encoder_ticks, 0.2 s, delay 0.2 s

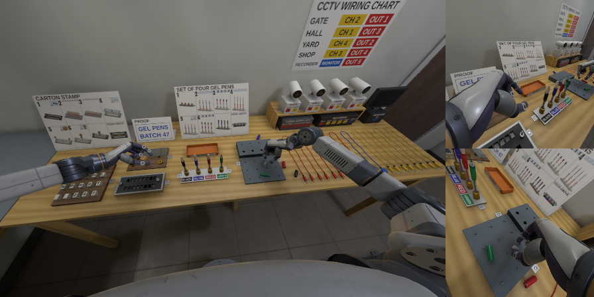R joints 32 55 -40 91 80 -57 -10, 544 -289 70, -16 17 -97, 85 52 -5, 11, tips 15 28 124, 15 65 126, 7 43 74, -10 40 66, -21 39 60. L joints 94 71 -128 100 22 23 99, 533 249 175, 3 -73 -68, -92 24 -30, 10, tips 15 -29 124, 15 -64 125, 7 -44 74, -10 -40 66, -21 -39 60. Torso joints 726. Base. Head -7 49. Camera 128 -9 655, 66 -8 -75, -12 -99 0
2414,2671,1593,3082,2953,1401,1932,11,15,28,124,15,65,126,7,43,74,-10,40,66,-21,39,60,3119,2856,596,3183,2294,2308,3175,10,15,-29,124,15,-64,125,7,-44,74,-10,-40,66,-21,-39,60,726,0,0,2048,1970,2602

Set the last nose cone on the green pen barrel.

2440,2641,1608,2980,3069,1346,1679,11,15,28,124,15,65,126,6,43,74,-10,40,66,-21,39,60,3120,2856,596,3184,2294,2308,3175,10,15,-29,124,15,-64,125,6,-44,73,-10,-40,66,-21,-39,60,726,0,0,2048,1971,2602
